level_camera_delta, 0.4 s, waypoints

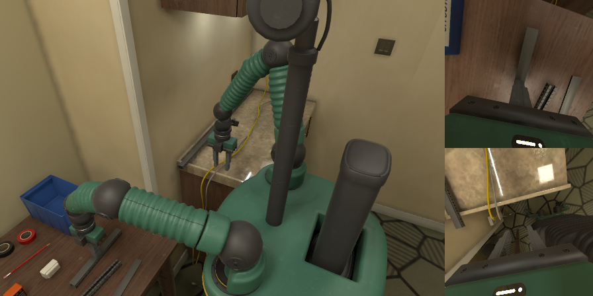R 9 808 969, 0 100 0, 90 0 -44, 42. L -448 966 652, 0 100 0, 93 0 -38, 0. Base. Camera 999, 1 60 80, 100 -1 0

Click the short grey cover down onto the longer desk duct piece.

R500500500 L501513501 B500500500
